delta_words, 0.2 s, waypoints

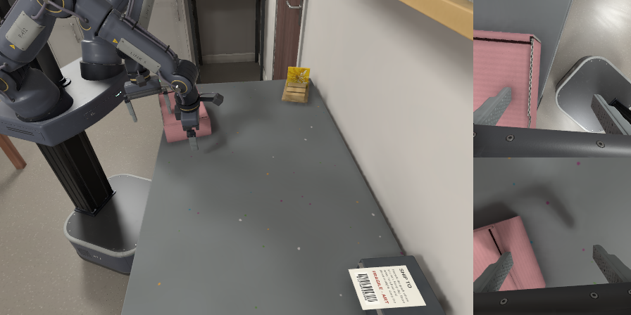R -152 561 761, -1 97 23, 7 23 -97, 110. L -310 551 862, 10 99 -12, -96 7 -28, 110. Base. Camera 629, -2 66 75, 100 3 0

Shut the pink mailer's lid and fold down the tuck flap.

R left 3 down 19 near 3 tipnear 4 L left 1 down 4 away 1 tipleft 1 close 1 B500500500
